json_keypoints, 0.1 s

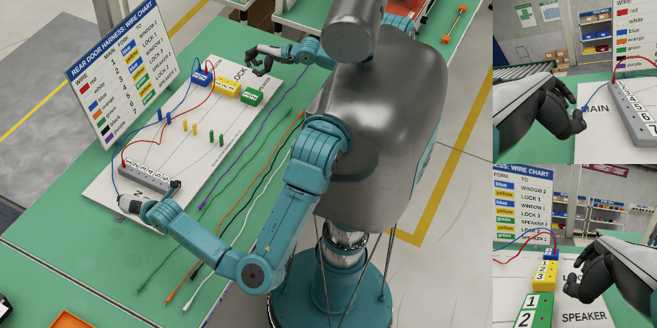R 503 -286 85, 45 47 -76, 88 -41 26, 6, tips 18 32 106, 18 62 108, 6 43 73. L 505 355 87, 31 -48 -82, -92 -36 -14, 6, tips 18 -32 106, 18 -62 107, 7 -44 74. Base. Camera -252 1070 1443, 32 -56 -77, -87 -49 -1
{"right": {"points": [449.8, -341.8, 176.4, 492.0, -280.7, 81.3, 514.4, -291.1, 87.9], "thumb": [18.1, 32.1, 105.9], "index": [18.0, 62.4, 107.6], "middle": [5.9, 43.0, 73.4]}, "left": {"points": [467.7, 413.0, 184.8, 493.2, 350.3, 84.9, 517.4, 359.7, 88.6], "thumb": [17.6, -31.8, 105.9], "index": [18.3, -62.1, 107.3], "middle": [6.6, -43.8, 73.9]}, "base": [0.0, 0.0, 0.000]}

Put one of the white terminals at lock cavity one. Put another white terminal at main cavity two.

{"right": {"points": [410.0, -337.7, 184.7, 448.3, -289.7, 80.8, 471.5, -298.4, 88.6], "thumb": [18.2, 32.7, 105.5], "index": [18.0, 62.2, 107.5], "middle": [5.8, 43.1, 73.6]}, "left": {"points": [433.2, 432.0, 192.5, 451.2, 382.9, 83.7, 476.1, 390.4, 87.6], "thumb": [17.6, -31.6, 106.0], "index": [18.2, -61.7, 107.3], "middle": [6.6, -43.9, 73.9]}, "base": [0.1, 0.0, 0.000]}
